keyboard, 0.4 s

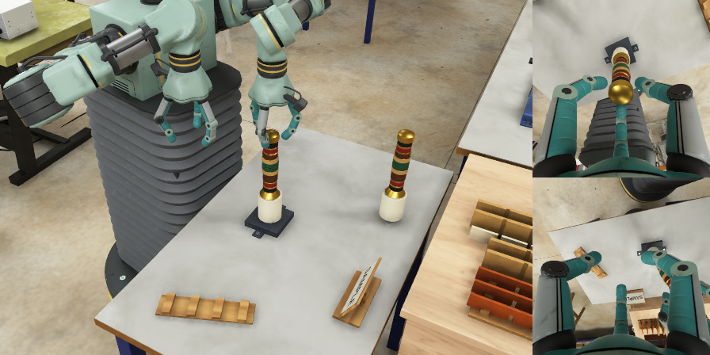R -150 599 933, 0 100 0, 94 0 34, 65, tips 0 -40 146, 35 20 147, -35 20 147. L 14 634 982, -1 100 0, -37 0 -93, 46, tips 0 31 146, 27 -16 146, -27 -16 146. Base. Camera 888, 0 61 79, 100 -1 0

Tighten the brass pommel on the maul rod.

L> q45
